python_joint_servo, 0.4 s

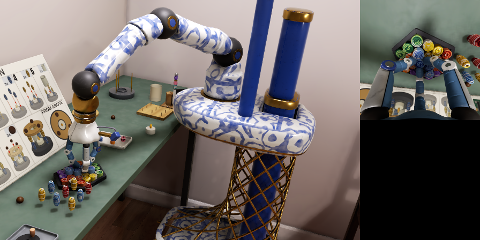R joints -58 65 14 59 -18 58 3, 332 547 817, 4 -1 -100, 34 94 0, 17, tips 0 -17 146, 14 8 146, -15 8 147. Torso joints 538. Base. Camera -198 1416 1405, 26 -89 -39, -94 -32 10
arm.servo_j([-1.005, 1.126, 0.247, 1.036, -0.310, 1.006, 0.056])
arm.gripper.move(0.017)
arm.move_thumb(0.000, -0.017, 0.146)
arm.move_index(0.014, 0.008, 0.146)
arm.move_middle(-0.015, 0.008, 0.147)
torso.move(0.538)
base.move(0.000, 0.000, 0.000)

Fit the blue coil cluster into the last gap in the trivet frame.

arm.servo_j([-1.006, 1.131, 0.246, 1.034, -0.311, 1.003, 0.056])
arm.gripper.move(0.002)
arm.move_thumb(0.000, -0.011, 0.144)
arm.move_index(0.007, 0.004, 0.143)
arm.move_middle(-0.007, 0.003, 0.143)
